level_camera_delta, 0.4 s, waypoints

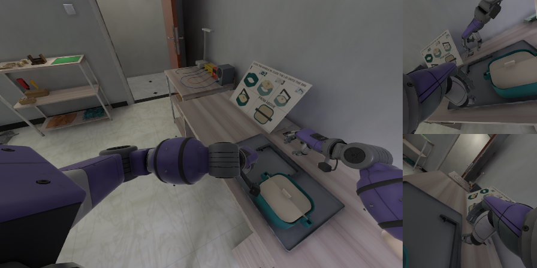R 374 430 370, 0 93 36, -26 -35 90, 36, tips 15 21 124, 24 72 125, 6 73 125, -10 40 66. L 152 428 255, 11 99 8, -69 13 -71, 13, tips 15 -33 124, 24 -61 125, 6 -61 125, -10 -40 66. Base. Head 28 44. Camera 546, 0 69 72, 100 0 0

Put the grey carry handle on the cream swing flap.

R531545430458480496499t500500500i500500500m500499500r501499500 L500501500500500500501t500500500i500499500r500500500 B500500500
